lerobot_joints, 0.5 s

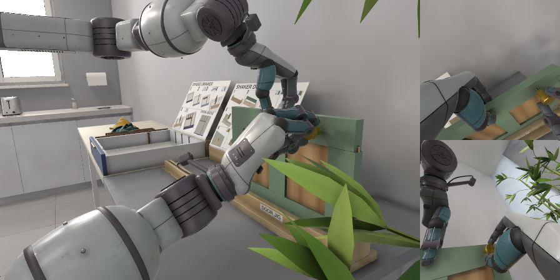R joints 16 24 -7 106 -95 -35 147, 733 -367 243, 100 2 -2, 3 -56 83, 11, tips 22 37 153, 23 81 154, 9 56 78. L joints 101 4 -90 78 50 -79 79, 782 -236 256, 3 -3 -100, -100 0 -3, 14, tips 21 -40 153, 29 -75 155, 6 -75 154. Torso joints 539. Base. Camera 347 -731 342, 45 87 -21, 88 -47 -4
{"right_j1.pos": 15.5, "right_j2.pos": 24.5, "right_j3.pos": -6.5, "right_j4.pos": 106.2, "right_j5.pos": -95.3, "right_j6.pos": -34.9, "right_j7.pos": 147.2, "right_grip.pos": 9, "right_thumb_x.pos": 21.7, "right_thumb_y.pos": 36.9, "right_thumb_z.pos": 152.6, "right_index_x.pos": 23.4, "right_index_y.pos": 80.6, "right_index_z.pos": 154.3, "right_middle_x.pos": 8.5, "right_middle_y.pos": 56.1, "right_middle_z.pos": 78.3, "left_j1.pos": 101.0, "left_j2.pos": 3.9, "left_j3.pos": -89.8, "left_j4.pos": 78.5, "left_j5.pos": 50.1, "left_j6.pos": -78.6, "left_j7.pos": 79.4, "left_grip.pos": 12, "left_thumb_x.pos": 21.2, "left_thumb_y.pos": -40.3, "left_thumb_z.pos": 152.8, "left_index_x.pos": 28.6, "left_index_y.pos": -74.7, "left_index_z.pos": 155.1, "left_middle_x.pos": 5.6, "left_middle_y.pos": -75.3, "left_middle_z.pos": 154.4, "t1.pos": 538.8, "forward.pos": 0.0, "left.pos": 0.0, "turn_left.pos": 0.0}

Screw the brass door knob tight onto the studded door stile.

{"right_j1.pos": 15.8, "right_j2.pos": 24.4, "right_j3.pos": -6.6, "right_j4.pos": 105.9, "right_j5.pos": -95.4, "right_j6.pos": -34.9, "right_j7.pos": 147.4, "right_grip.pos": 0, "right_thumb_x.pos": 22.4, "right_thumb_y.pos": 48.8, "right_thumb_z.pos": 149.6, "right_index_x.pos": 24.9, "right_index_y.pos": 69.0, "right_index_z.pos": 150.7, "right_middle_x.pos": 8.5, "right_middle_y.pos": 56.1, "right_middle_z.pos": 78.2, "left_j1.pos": 101.0, "left_j2.pos": 4.0, "left_j3.pos": -89.8, "left_j4.pos": 78.6, "left_j5.pos": 50.1, "left_j6.pos": -78.6, "left_j7.pos": 79.4, "left_grip.pos": 0, "left_thumb_x.pos": 23.4, "left_thumb_y.pos": -61.5, "left_thumb_z.pos": 145.8, "left_index_x.pos": 29.2, "left_index_y.pos": -57.8, "left_index_z.pos": 148.9, "left_middle_x.pos": 6.2, "left_middle_y.pos": -68.2, "left_middle_z.pos": 151.4, "t1.pos": 539.0, "forward.pos": 0.0, "left.pos": -0.1, "turn_left.pos": 0.0}
